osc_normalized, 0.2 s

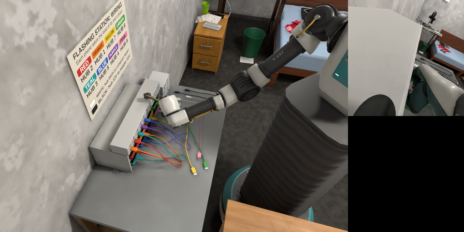R 466 -477 831, 17 -18 -97, -73 -69 0, 0, tips 15 37 107, 19 52 109, 7 45 63, -10 43 56, -22 42 51. Base. Camera 811 270 1768, -31 -57 -76, -88 47 0

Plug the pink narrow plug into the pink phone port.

[-0.012, 0.008, -0.005, 0.000, 0.000, 0.000, 1.00, 0.000, -0.006, 0.006, 0.002, 0.007, 0.003, 0.000, 0.000, 0.000, 0.000, 0.000, 0.000, 0.000, 0.000, 0.000, 0.001, -0.001, 0.000]
